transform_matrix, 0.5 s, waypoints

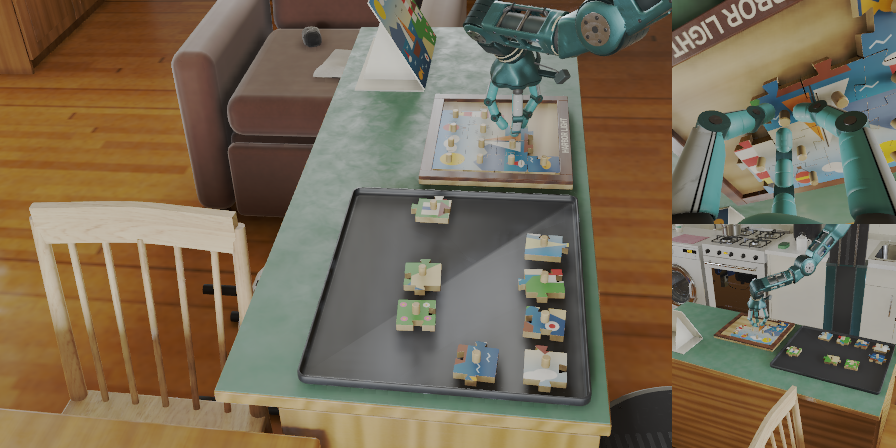R 339 -409 41, 0 0 -100, 89 46 0, 22, tips 0 -19 152, 17 10 152, -17 10 152. Base. Camera 618 1096 879, 5 -82 -57, -100 0 -7
matrix: -0.462 0.887 -0.002 0.339 0.887 0.462 0.000 -0.409 0.001 -0.002 -1.000 0.041; gripper: 0.022; thumb: 0.000 -0.019 0.152; index: 0.017 0.010 0.152; middle: -0.017 0.010 0.152
base: 0.000 0.000 0.000

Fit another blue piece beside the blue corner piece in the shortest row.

matrix: -0.484 0.875 0.007 0.353 0.875 0.484 0.001 -0.398 -0.003 0.006 -1.000 0.067; middle: -0.016 0.010 0.152
